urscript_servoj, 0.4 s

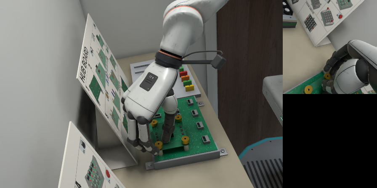R joints -26 8 108 7 34 -34, 579 304 61, 0 -1 -100, 77 63 0, 24, tips 22 44 177, 34 89 178, 9 89 178, -14 57 94, -30 56 84. Torso joints 393. Camera 528 809 561, 11 -82 -57, -99 -2 -17
servoj([-0.4470, 0.1340, 1.8800, 0.1248, 0.5931, -0.5906])
rq_move(211)
set_thumb([0.022, 0.044, 0.177])
set_index([0.034, 0.089, 0.178])
set_middle([0.009, 0.089, 0.178])
set_ring([-0.014, 0.057, 0.094])
set_little([-0.030, 0.056, 0.084])
set_torso([0.393])

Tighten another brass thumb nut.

servoj([-0.3892, 0.1707, 1.8386, 0.3531, 0.7100, -1.0537])
